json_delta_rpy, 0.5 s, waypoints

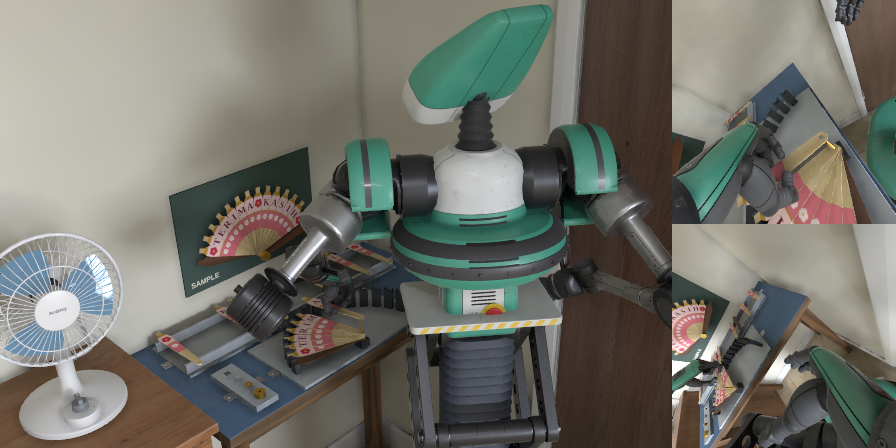R 180 -85 108, -17 96 -23, 85 2 -53, 96, tips 15 -12 123, 21 106 124, 4 106 125, -13 107 122, -28 104 102. L 248 273 70, 3 5 -100, -75 66 1, 10, tips 18 -28 106, 18 -62 108, 7 -44 69, -10 -41 60, -22 -40 55. Base. Camera -1293 283 1015, 91 -1 -42, -4 -100 -6

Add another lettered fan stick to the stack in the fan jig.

{"right": {"position": {"x": -0.3, "y": -0.9, "z": -0.6}, "rotation": {"roll": -0.1, "pitch": 0.0, "yaw": 0.1}, "index": {"index_x": 0.0, "index_y": -0.1, "index_z": 0.0}, "ring": {"ring_x": 0.0, "ring_y": -0.1, "ring_z": 0.0}}, "left": {"position": {"x": 0.3, "y": 0.3, "z": -7.6}, "rotation": {"roll": 1.5, "pitch": -1.2, "yaw": -3.5}, "grip": 0.08, "thumb": {"thumb_x": -0.6, "thumb_y": -0.7, "thumb_z": -1.3}, "index": {"index_x": 0.1, "index_y": 2.4, "index_z": -1.4}, "middle": {"middle_x": 0.0, "middle_y": 0.0, "middle_z": -0.1}, "ring": {"ring_x": -0.1, "ring_y": -0.1, "ring_z": -0.3}, "little": {"little_x": 0.3, "little_y": 0.0, "little_z": 0.0}}, "base": {"forward": -0.5, "left": 0.2, "turn_left": 0.0}}
